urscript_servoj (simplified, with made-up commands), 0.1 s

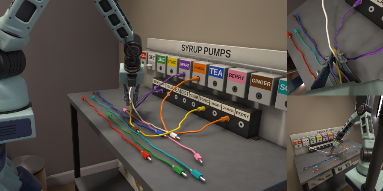R joints 42 31 39 119 18 29 -88, 499 53 910, 20 44 -88, 90 -43 -1, 15. Torso joints 335. Base. Camera 47 -869 1221, 47 84 -27, 88 -48 2
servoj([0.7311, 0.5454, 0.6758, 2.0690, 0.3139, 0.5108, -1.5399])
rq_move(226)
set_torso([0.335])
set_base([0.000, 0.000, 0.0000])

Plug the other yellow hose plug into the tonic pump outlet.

servoj([0.7636, 0.4124, 0.6795, 2.1049, 0.4226, 0.5485, -1.5040])
rq_move(255)
set_base([0.000, 0.000, 0.0002])
